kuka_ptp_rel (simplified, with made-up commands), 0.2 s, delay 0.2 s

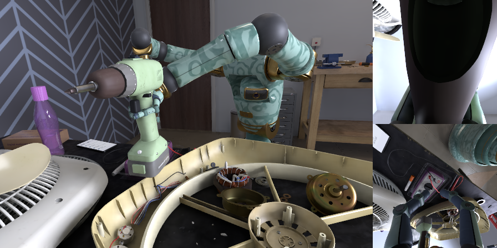R joints 122 54 -98 105 111 -87 -111, 414 -163 208, 4 19 -98, -95 31 2, 14, tips 0 -12 96, 0 12 97. L joints 120 14 -127 79 -140 80 -158, 619 138 218, 81 54 -25, -55 83 1, 0, tips 0 7 91, 0 5 95. Torso joints 258. Camera 787 506 323, -59 -75 -31, -77 63 -5

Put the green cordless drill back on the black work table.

R: PTP_REL {A1 0.25, A2 0.81, A3 -0.54, A4 0.37, A5 -1.31, A6 -2.11, A7 -0.43}
R: GRIP(13.9)
L: PTP_REL {A1 -4.69, A2 -4.45, A3 -0.59, A4 -8.03, A5 -0.56, A6 -2.17, A7 -0.12}
